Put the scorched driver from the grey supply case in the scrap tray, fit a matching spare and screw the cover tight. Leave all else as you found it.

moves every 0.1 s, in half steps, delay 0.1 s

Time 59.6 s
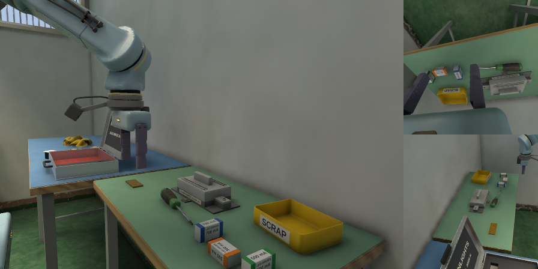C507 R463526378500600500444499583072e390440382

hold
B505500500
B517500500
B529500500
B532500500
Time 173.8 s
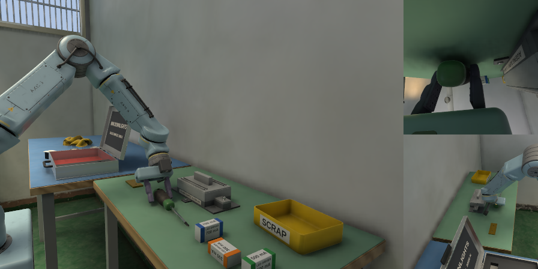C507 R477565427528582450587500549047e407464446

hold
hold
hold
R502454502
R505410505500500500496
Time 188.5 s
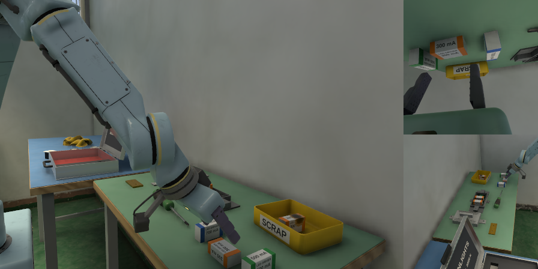C507 R505554368549581532445501583069e422455354

R505530505
R509556507
R509558505
R504538501500500500493
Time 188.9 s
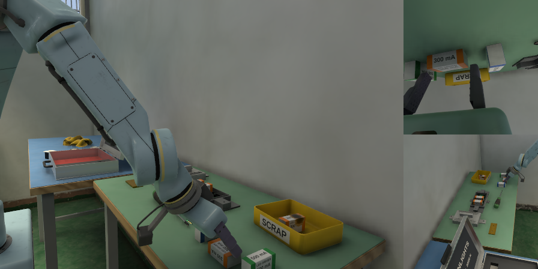C507 R506562369549581532445500583069e426459350

R503520494
R505508491
hold
hold
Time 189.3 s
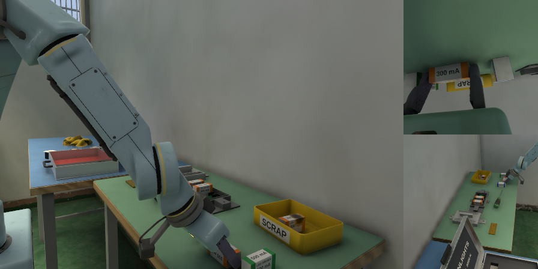C507 R507566368549581532445500583062e429463346

hold
R500498500500500500460
R500500500500500500460
R500500500500500500460
R500500500500500500490
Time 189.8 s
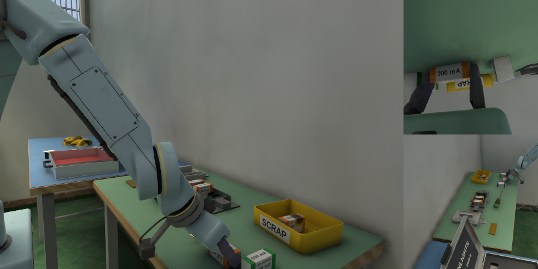C507 R507566368549581532445500583057e429463346

R500500500500500500490
R500500500500500500490
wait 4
R500460500500502502500
R502426500499506506500
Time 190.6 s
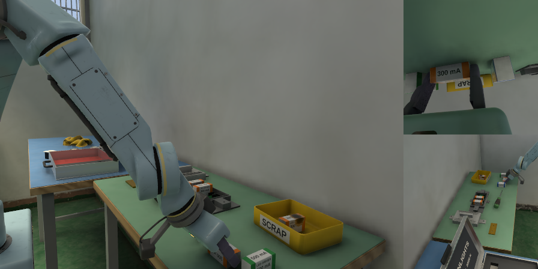C507 R507566368549581532445500583057e429463346

R504434503494516515500
R508468501491526523500e505476592
R510484503490532527500e513492577
R508492501489536531500e522502572
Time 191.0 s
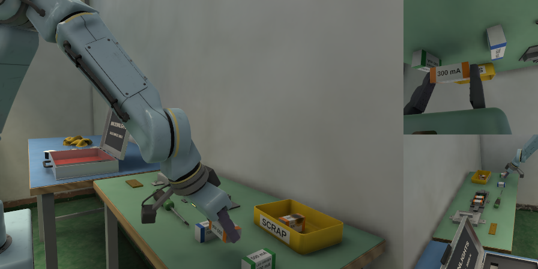C507 R508554368544587524455498589057e427454364

R510500503489538533500e530510571
R510504503491540535500
R509502505494546542500
R509502509497552548500e555546549
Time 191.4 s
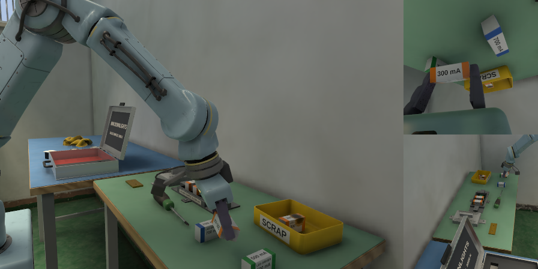C507 R510553369526596508482497598057e432456380

R510504514501554551500e559554509
R510504514507552550500e561558473
R510502514513554548500e560564450
R510502516519556547500e559572446
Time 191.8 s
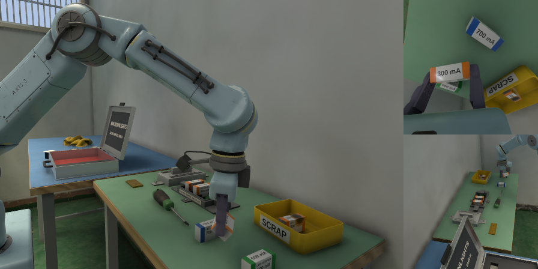C507 R512553371491599505523497597057e444467383

R512502516525556546500e555578454
R513502520530554545500e551580459
R513510518529550539500
R510520514526542530500
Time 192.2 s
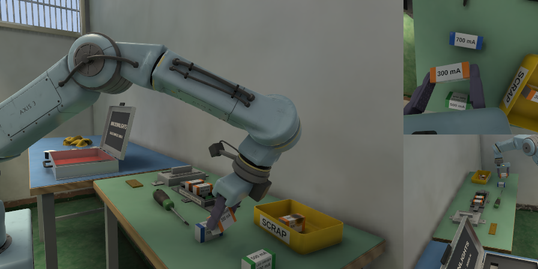C507 R515552375464588530562498578057e456483373

R506532511523534522500
R503542509518526515500
R501540504513516510500
R500532500507508505515
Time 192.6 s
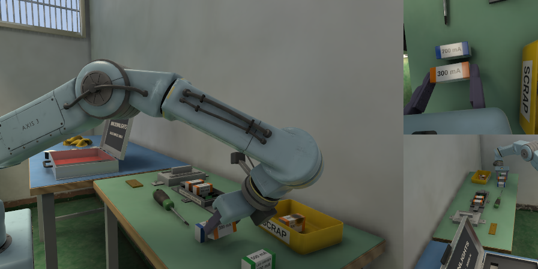C507 R516559377461575554581500559057e461494367

R500518500
hold
hold
hold
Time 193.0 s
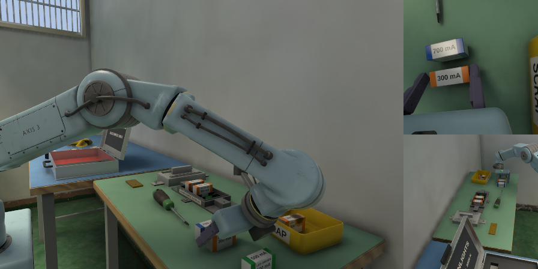C507 R516563377461572558583500556072e462497366

R504498503493500495500
R508496503484500487500
R508492503471500479500
R504494499459500474500
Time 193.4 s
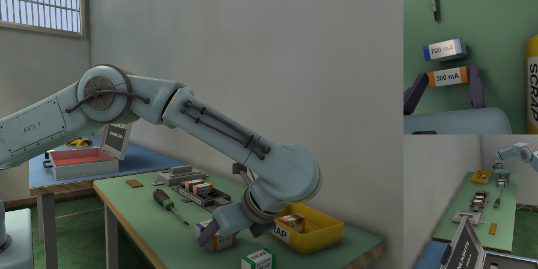C507 R517563378464577553583499556072e462494368

R502494500454500469500
R505494497452500467500
R505492495450500466500
R505490497450500468500
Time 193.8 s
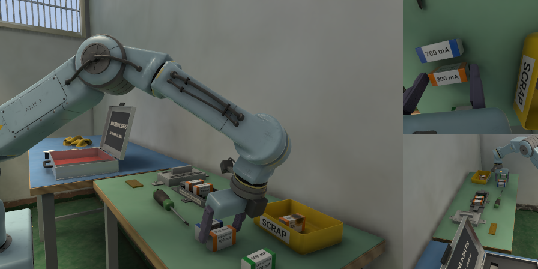C507 R518562378484596525583499556072e454479382

R502492498467500477500
R502496498485500490500
hold
hold
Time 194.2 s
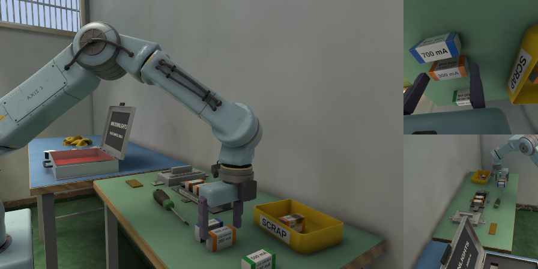C507 R518560377501600501583499556072e448471393

R498508500
R494516497500500500490
R492512497
R493504495
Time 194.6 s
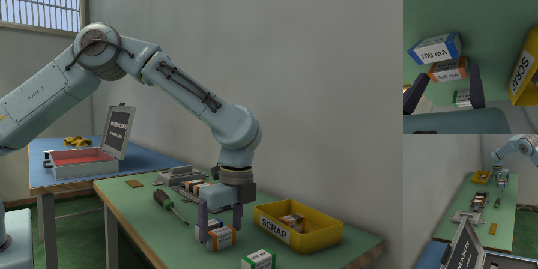C507 R518562377500600500583500556071e448471393

hold
hold
R500500500500500500460
R498500500500500500460
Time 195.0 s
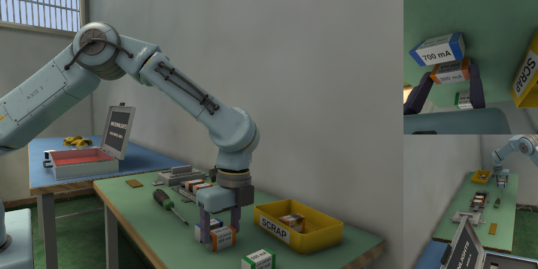C507 R517563376500600500583500556062e448471393

R500500500500500500460
R500500500500500500490
R500500500500500500490
R500500500500500500490
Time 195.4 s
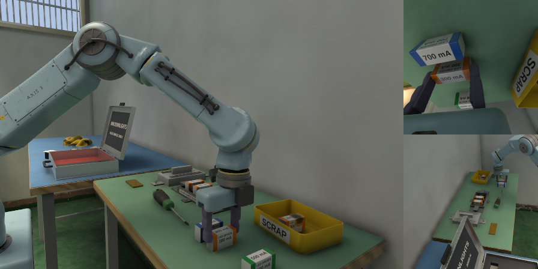C507 R517563376500600500583500556057e448471393

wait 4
R499458504
R498420512
R496424540
R497458572
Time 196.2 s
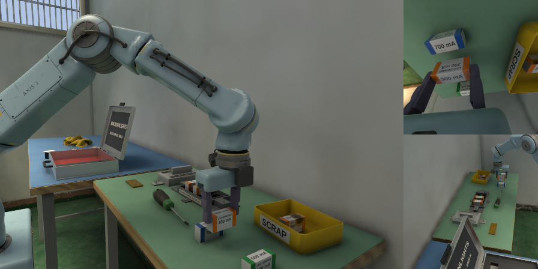C507 R517552378501600500583499556057e445467394

R495482602
R493494618
R492500620
R494500620
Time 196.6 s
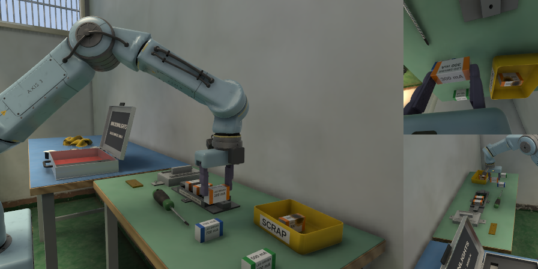C507 R515548401500600500583500556057e441465404

R493500618
R491504614
R494510594
R496522566
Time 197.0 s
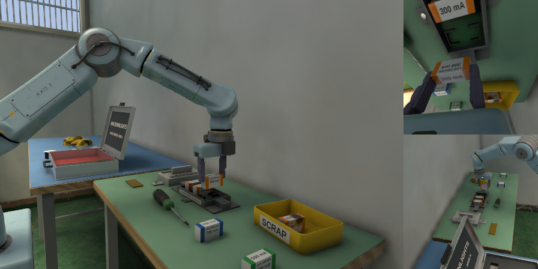C507 R514549426500600500583500556057e438467416

R499536536
R500542512
R500530500
hold
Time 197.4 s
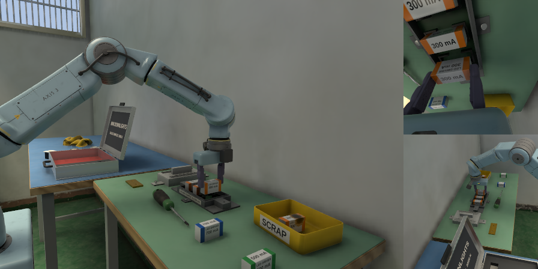C507 R513556433500600500583500556057e440471422

hold
hold
R502506500500498500500
R504510501
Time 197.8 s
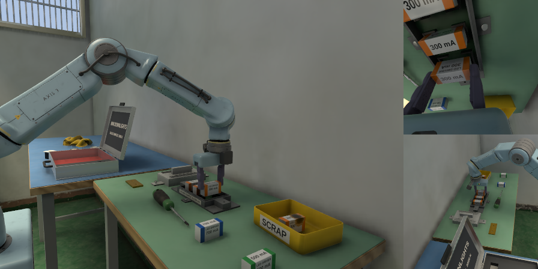C507 R513557433500600500583500556057e440472422

R504514501
R500514500
R498514500
R500512500
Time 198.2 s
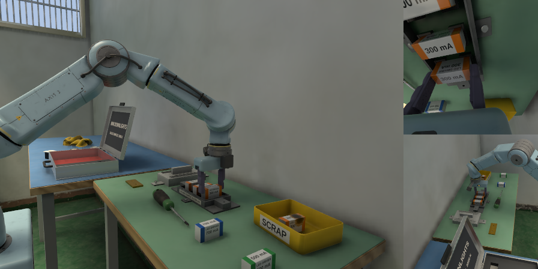C507 R514559433500600500583500556057e441473422

R500508500
R500502500
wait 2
R500510500
R500518500
R500526500
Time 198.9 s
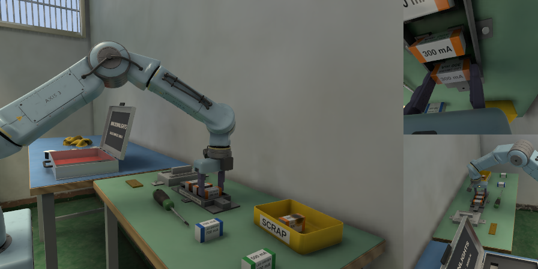C507 R514561433500600500583500557057e442474422

R500534500
hold
hold
R500524500
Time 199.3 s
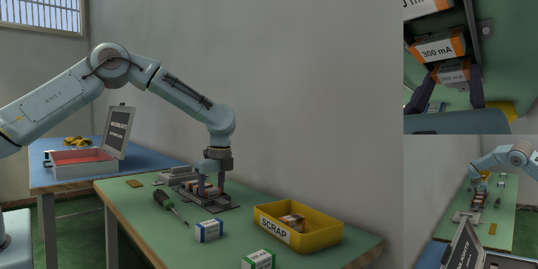C507 R514561433500600499583501556057e442474423

R500514500
R500506500
R500498500
R500496500
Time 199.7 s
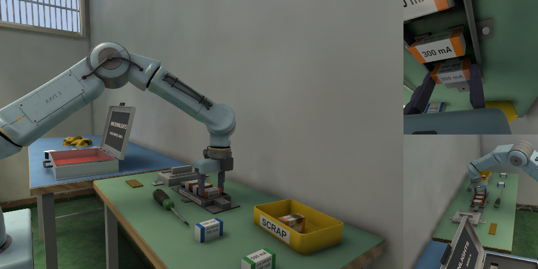C507 R514561433500600500583500557057e442474422

hold
hold
R500496500500500500510
R500496500500500500509
hold
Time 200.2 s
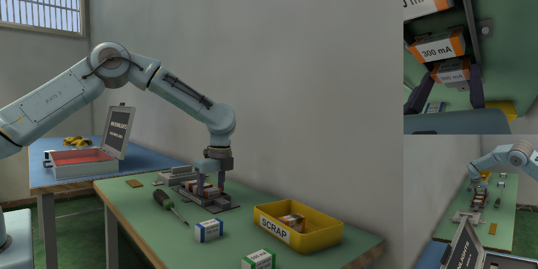C507 R514561433500600499582501557065e442474422

hold
R500478502502498500500
R499438508500494500500
R486426528500478500480
